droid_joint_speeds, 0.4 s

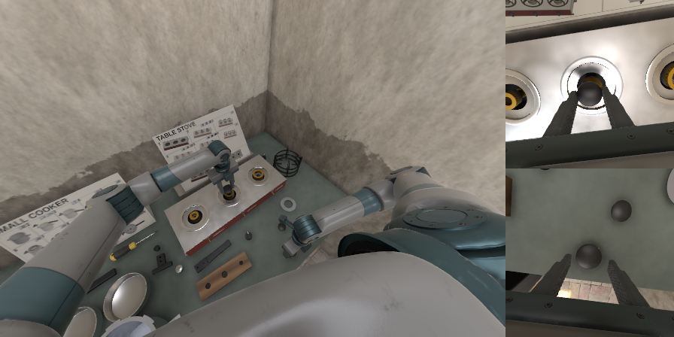R joints 33 55 -99 133 26 -77 72, 236 -256 54, 0 0 -100, 30 -95 0, 71. L joints 59 5 -83 77 59 -87 89, 579 -66 139, 0 0 -100, 31 -95 0, 47. Torso joints 934. Base. Camera 127 -31 853, 58 -22 -79, -35 -94 0

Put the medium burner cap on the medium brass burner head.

[0.00, 0.00, 0.00, 0.00, 0.00, 0.01, 0.00, 0.44, 0.00, -0.01, 0.00, -0.01, 0.00, 0.00, 0.00, 0.71, 0.000, 0.000, 0.000, 0.000]
